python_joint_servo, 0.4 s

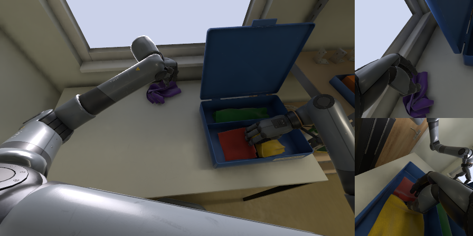R joints 7 46 -6 104 100 -98 -80, 426 -247 846, -7 24 -97, -28 93 25, 22, tips 17 27 123, 25 66 124, 6 66 125, -14 66 121. L joints 36 44 -38 106 39 -71 31, 626 135 926, 0 0 -100, -94 35 0, 24, tips 17 -27 123, 25 -67 124, 6 -67 124, -14 -68 121. Torso joints 654. Base. Head 10 56. Camera 120 12 1397, 55 10 -83, 17 -99 0
right.servo_j([0.125, 0.803, -0.098, 1.824, 1.744, -1.703, -1.401])
right.gripper.move(0.022)
right.move_thumb(0.017, 0.027, 0.123)
right.move_index(0.025, 0.066, 0.124)
right.move_middle(0.006, 0.066, 0.125)
right.move_ring(-0.014, 0.066, 0.121)
left.servo_j([0.629, 0.761, -0.662, 1.849, 0.687, -1.233, 0.542])
left.gripper.move(0.024)
left.move_thumb(0.017, -0.027, 0.123)
left.move_index(0.025, -0.067, 0.124)
left.move_middle(0.006, -0.067, 0.124)
left.move_ring(-0.014, -0.068, 0.121)
torso.move(0.654)
base.move(0.000, 0.000, 0.000)
head.move(0.173, 0.978)

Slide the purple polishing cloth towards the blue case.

right.servo_j([0.095, 0.845, -0.050, 1.865, 1.738, -1.697, -1.370])
right.move_index(0.026, 0.066, 0.124)
right.move_ring(-0.014, 0.066, 0.122)
left.gripper.move(0.025)
left.move_thumb(0.017, -0.026, 0.123)
left.move_middle(0.006, -0.068, 0.124)
left.move_ring(-0.015, -0.068, 0.121)
